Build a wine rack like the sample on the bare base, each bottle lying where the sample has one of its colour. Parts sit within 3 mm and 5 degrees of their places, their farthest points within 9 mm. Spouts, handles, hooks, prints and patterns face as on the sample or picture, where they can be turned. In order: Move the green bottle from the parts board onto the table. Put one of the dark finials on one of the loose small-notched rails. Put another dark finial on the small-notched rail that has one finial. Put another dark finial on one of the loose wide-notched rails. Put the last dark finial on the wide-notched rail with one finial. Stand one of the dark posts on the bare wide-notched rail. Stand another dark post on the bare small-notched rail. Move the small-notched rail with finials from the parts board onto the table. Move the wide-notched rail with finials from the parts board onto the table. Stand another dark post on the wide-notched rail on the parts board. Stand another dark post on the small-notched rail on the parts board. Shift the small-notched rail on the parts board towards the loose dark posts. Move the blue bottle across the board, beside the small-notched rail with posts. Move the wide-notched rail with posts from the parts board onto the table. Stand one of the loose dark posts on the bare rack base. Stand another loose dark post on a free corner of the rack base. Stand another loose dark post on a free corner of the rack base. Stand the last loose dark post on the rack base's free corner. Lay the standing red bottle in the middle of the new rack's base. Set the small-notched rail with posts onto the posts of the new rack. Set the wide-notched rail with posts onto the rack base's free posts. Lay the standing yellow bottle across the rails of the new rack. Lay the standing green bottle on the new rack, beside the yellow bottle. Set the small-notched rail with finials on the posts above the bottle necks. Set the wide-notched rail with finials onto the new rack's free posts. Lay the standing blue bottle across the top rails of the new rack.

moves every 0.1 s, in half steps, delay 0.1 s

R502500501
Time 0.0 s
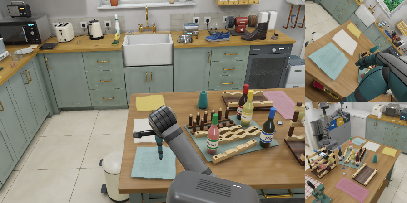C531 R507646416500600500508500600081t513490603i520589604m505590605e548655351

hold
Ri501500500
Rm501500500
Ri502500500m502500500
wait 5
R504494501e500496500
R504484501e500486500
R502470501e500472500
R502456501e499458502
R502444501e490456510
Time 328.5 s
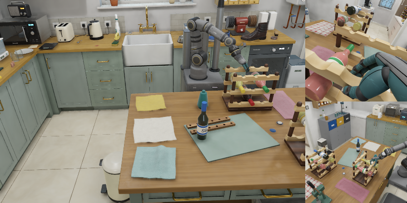C531 R652674637549587502499502400022t514521605i520555606m506556605e572614715

R486474499t499494499
R472450497500498500500t499498500i500502500m499501501
R465420497498496506500t499496500i500505500m499505501
R464408491494494515500t499491500i500510500m499510500
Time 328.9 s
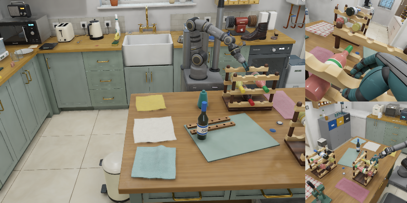C531 R650670637549587502499502400031t513517604i520561606m506561605e570615716

R458422469489490525500t500486500i500515500m499515500
R450448443485486531500t500483500i500517500m500517500
R439472421483484537500t500486500i500513500m500514500
R435482410482484539500
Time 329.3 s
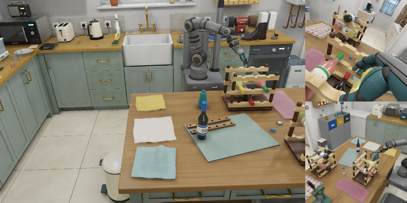C531 R643657632538593499505497400059t513504605i520576606m505575606e568615716

R431488405480484540500
R430490406479484539500
R430492406479482539500
R430494406480482537500
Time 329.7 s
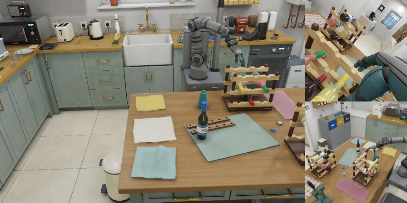C531 R631654616516598491517488402075t513495604i520583606m506584606e573614711

R431500407482484539500
R432506410480484540500
R434514411480484540500
R435520413479484539500
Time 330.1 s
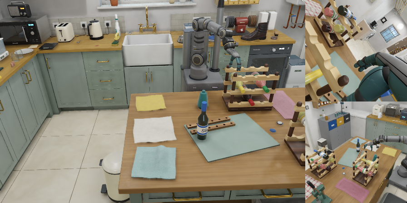C531 R618654599495598480531482406076t513495604i520583606m506584606e581613705

R437530414480484537500
R436536415480484537500
R436546418480482540500
R436552418480482540500
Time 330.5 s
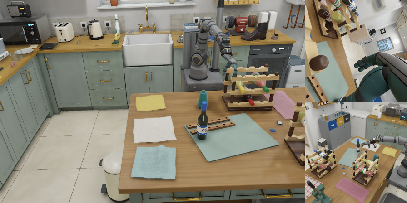C531 R606659582473590465546480413076t513495604i520583606m506584606e592615696

R439560421480482540500
R438566422480484537500
R438570425480484537500
R438570425480484537500
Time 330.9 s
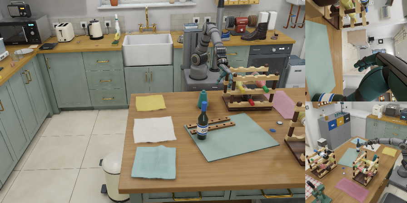C531 R595669567458577451559483421076t513495604i520583606m506584606e594619684

R440570423480482540500
R440570423480482540500
R440570423480482537500
R442572427480482537500
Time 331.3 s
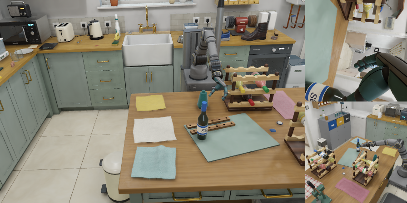C531 R585680555448561440569488428076t513495604i520583606m505584606e589624674

R450578436480482537500
R459582448481482536500
R466572455485486527500
R468554459493492517500e471558459
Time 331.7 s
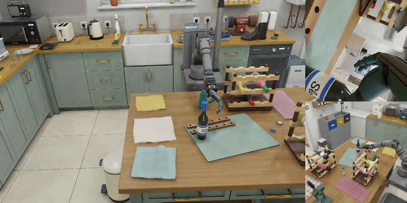C531 R575695542443539427578498438076t513495604i520583606m505584606e579637659

R476532472
hold
hold
hold
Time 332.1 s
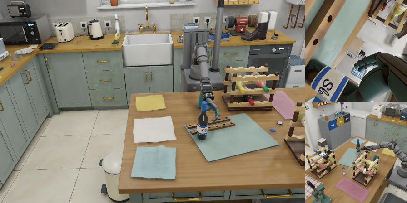C531 R572700537443534425580500440076t513495604i520583606m505584606e577642656

hold
hold
R500498500
R503498500
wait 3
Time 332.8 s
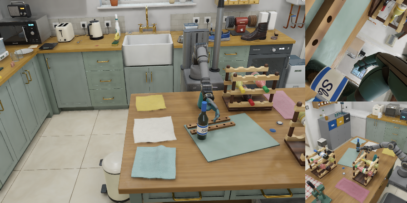C531 R572700537443534425580500440076t513495604i520583606m505584606e577642656

R488506486
R474512471497498500500
R465518460
R463520456
R465520457500500500500
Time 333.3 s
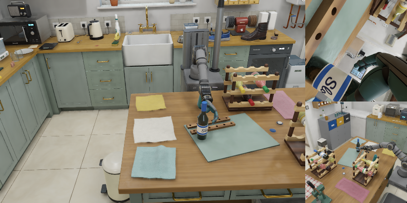C531 R569702533444534425580500440076t513495604i520583606m505584606e574647653

R467518461
R477512473
hold
hold
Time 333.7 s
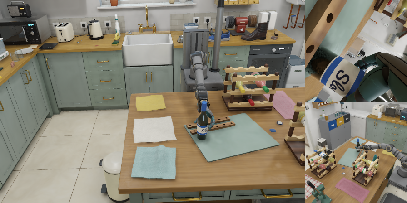C531 R563705526443534425580500440076t513495604i520583606m505584606e570658649

Rt500503500i500499500m500498500
Rt500508500i500493500m500492500
Rt500512500i500490500m500489500
Rt500511500i500491499m500489500
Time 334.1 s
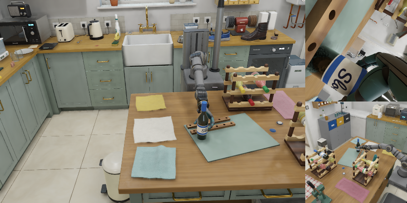C531 R563705526444534425580500440069t513499605i520580606m505581606e570658649

Rt500511500i500491500m500488500
Rt500501500i500494500m500489500
Rt501512499i499496500m500496499
Rt502527495i499491499m500491497
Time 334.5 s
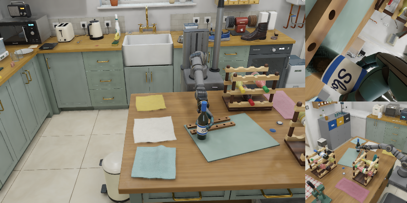C531 R564705526444534425580500440052t513506605i520571606m506569606e570658649

R499494502t503538490i499486498m499487495
R500470503501500498500t503535491i499484498m499485496
R502442504504498498500t503536490i498480497m499481495
R507414518509496494500t501535490
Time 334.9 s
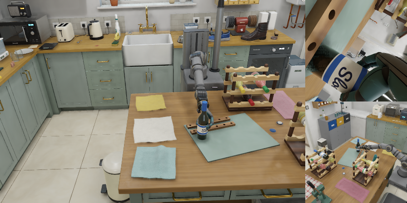C531 R563703526444534425580500440048t515510604i520572605m505570605e569656650

R513400537514492491500
R527402565522488487500
R539408586527484483500
R550416601531480481500
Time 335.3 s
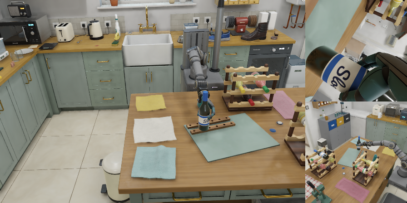C531 R565690531448543426582501443048t515510604i520572605m505570605e564647656

R552420608533478479500
R553424611534478480500
R553426611534478480500t499536490i499480497
R553426611535478479500
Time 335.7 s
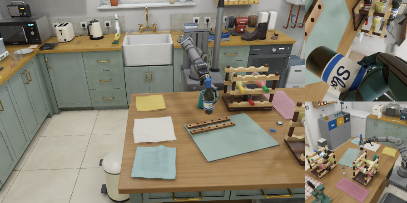C531 R575676552464564432589501455048t515510604i519572605m505570605e554634672

R554426609537478477500
R557428609537478477500
R561432607537478477500
R569436603538478478500
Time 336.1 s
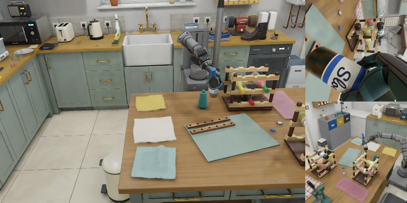C531 R585664571481581444594499467048t513510604i520571605m505570605e553629681

R575440597538478478500
R584444592539478477500
R589450588539478477500
R598456582539478477500
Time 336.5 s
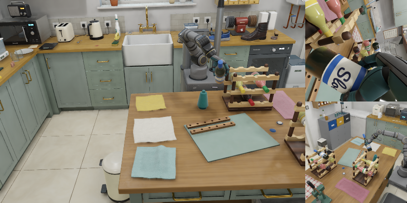C531 R597656586496591460597494477048t512510604i520571605m505570605e554626684

R603460576538478476500
R610464571538478476500
R612470567539478477500
R615472567539478477500
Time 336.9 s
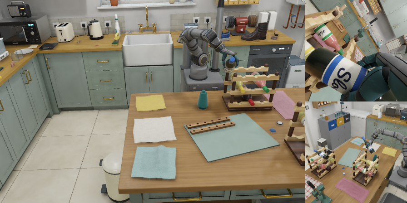C531 R615649601512598482598485487048t512510604i520571605m505570605e557626681

R614474564538480478500
R613478563537480477500
R608486559535480479500
R594508554533480479500
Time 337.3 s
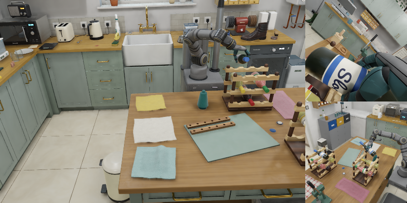C531 R635645613525596507597475495048t511510604i520571605m505570605e562628675

R577532544530482482500
R552554531523486485500
R530564517518492489500
R512564507512494491500t505536490
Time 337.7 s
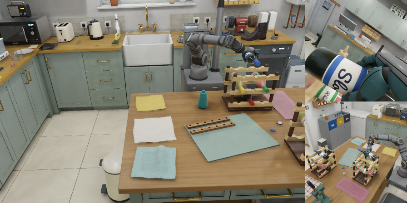C531 R651651623534589529594465500048t510510604i520571605m505570605e564633667

R503556502506496495500
R500534500
R497514500
R497500500500500500500
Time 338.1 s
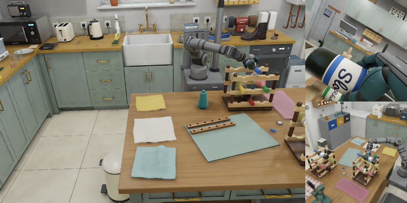C531 R653661624536587534592462501048t510510604i520571605m505570605e562636665

hold
hold
Rt506536490
hold
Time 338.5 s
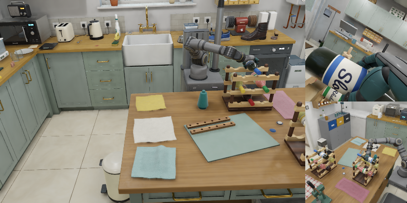C531 R652661624536587534592462501048t511510604i520571605m505570605e562636665

R496496499
hold
hold
hold
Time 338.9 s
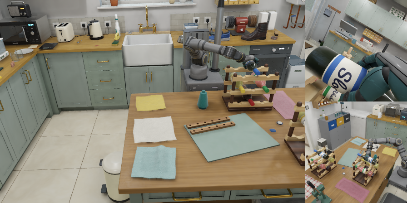C531 R652661623536587534592462501048t512509605i520571605m505570605e562636665

hold
R499504502503500500500
R499512502504500498500
R499518502506498499500
R497518500504498498500
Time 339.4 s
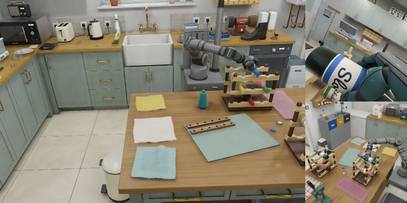C531 R652663624536586535592461500048t512509605i520571605m505570605e561637664

R497514500
R498508499
R498504499
R497502500
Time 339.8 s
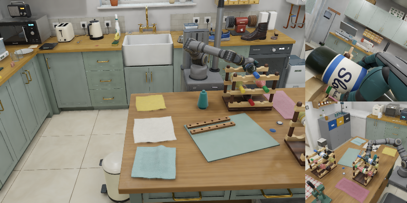C531 R652665624536586537592461500048t512509605i520571605m505570605e561638664

R497500500
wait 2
R497500500t501519497i499490499m500491498
Rt499500500i500499500m500499500
Rt500499500i500501500m500501500
Rt500499500i500501500m500501500
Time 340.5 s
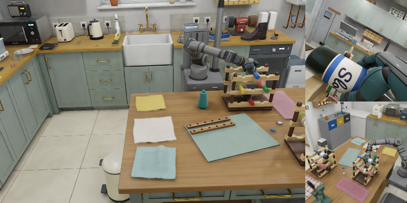C531 R652666624536586537592461500050t512509604i520572605m505571605e561638663

Rt500499500i500502500m500501500
Rt500498500i500502500m500502500
Rt501491500i500508500m500508500
Ri500509500m500511500
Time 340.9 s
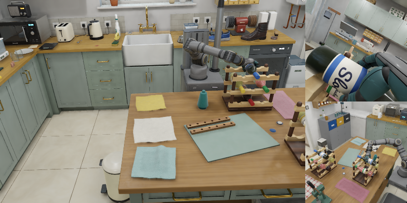C531 R652666624536586536592461500059t512504605i520577605m505575605e561638663

Ri500506500m500507500
Rt500498500i501500500m500501500
Ri500497500m500498500
Rt500501500
R495488496
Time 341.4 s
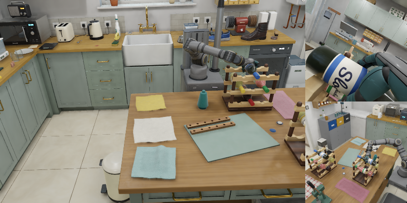C531 R652666624536586536592461500069t513498605i520580605m505581605e561638663

R485468487
R477444478
R468428469
R462416470502504501500t500494500i500506500m500505500
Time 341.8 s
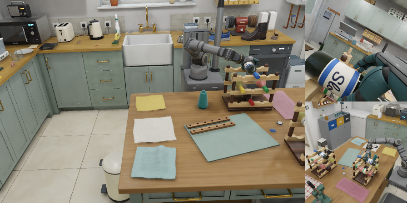C531 R650660621536586536592461500068t513499605i520580605m505580605e562638664

R455410477502510504500t500490499i500509499m500510500
R448404489501518508500
R443400503500528510500i500504499
R445406511500532510500m500501500
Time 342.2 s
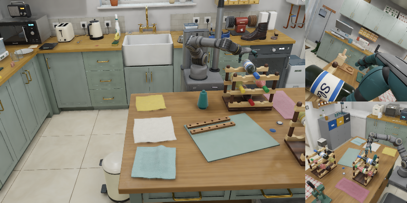C531 R641642618536587533593465491081t513490603i520589604m505590605e564632668

R452422512500528510500
R466446510501520508500
R482472504
hold
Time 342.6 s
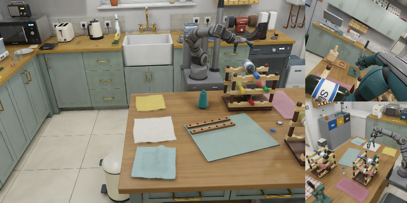C531 R634632619536589528593469479081t513490603i520590604m505590605e563627675

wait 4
R498500499
R500500497
hold
hold
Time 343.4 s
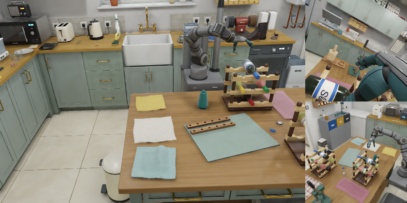C531 R634631619536589528593470478081t513490603i520590604m505590605e563627676

R498500499
hold
hold
hold
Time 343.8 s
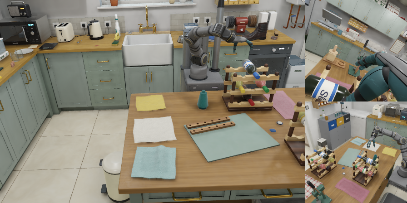C531 R634631619536589528593470478081t513490603i520590604m505590605e563627675

hold
hold
hold
hold
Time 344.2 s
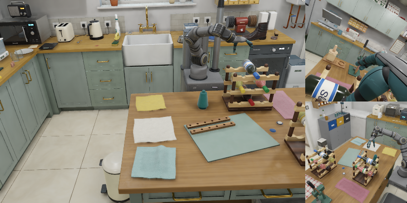C531 R634631619536589528593470478081t513490603i520590604m505590605e563627675

hold
hold
hold
hold
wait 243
done
